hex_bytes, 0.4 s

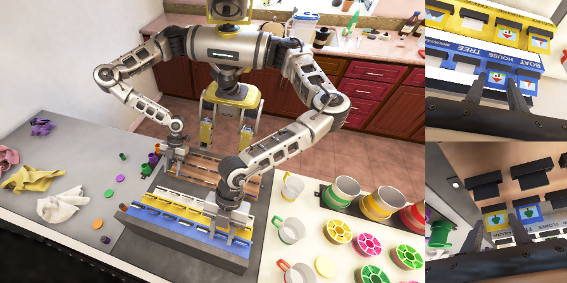R -195 701 434, -18 84 -51, 95 1 -32, 46. L 5 571 142, -15 88 -44, 95 0 -32, 38. Base. Camera 714, -2 76 65, 100 3 0

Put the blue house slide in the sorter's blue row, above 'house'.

80180B7FE7F17FF7E8AE27FE8058037FB7F9804844800800800
